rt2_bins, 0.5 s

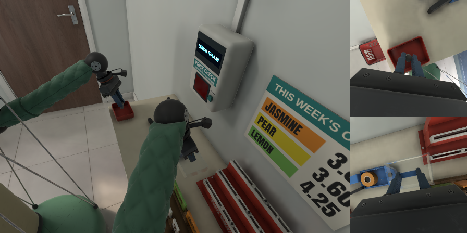R 694 -126 972, 37 5 -93, 15 -99 0, 39. L 485 259 921, 35 -15 -93, -40 -91 0, 17. Camera 512 -460 1470, 25 70 -67, 96 -27 8

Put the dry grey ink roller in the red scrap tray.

0 128 128 128 128 128 128 255 128 128 108 128 128 128 255
